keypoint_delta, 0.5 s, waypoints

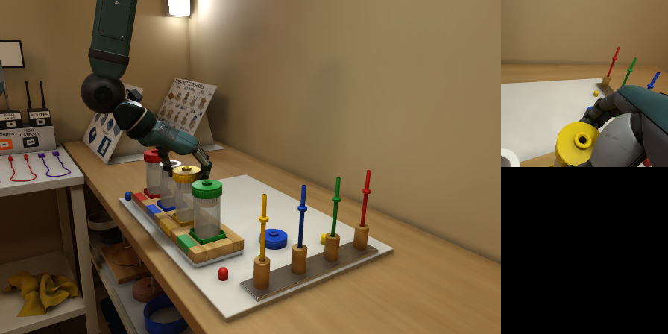R -131 262 795, 9 89 44, 98 -1 -19, 52, tips 14 13 124, 21 80 125, 5 80 125. Base. Camera 418, 1 30 96, 100 -2 0

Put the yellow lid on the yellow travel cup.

R494507489529487522497489517t502520497i499489498m500493499 B500500500
